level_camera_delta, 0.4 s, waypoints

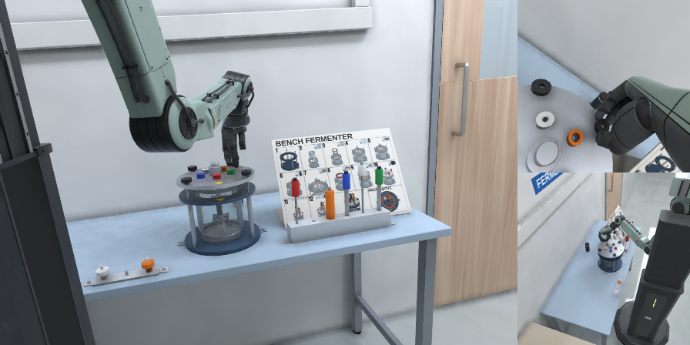R -101 220 1046, 0 100 0, -18 0 98, 17, tips 13 38 148, 32 73 149, 7 75 150, -13 52 67. Base. Camera 439, -2 24 97, 100 8 0

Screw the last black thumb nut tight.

R502500501500536500485t516531488i496486495m500485493r500500500 B500500500
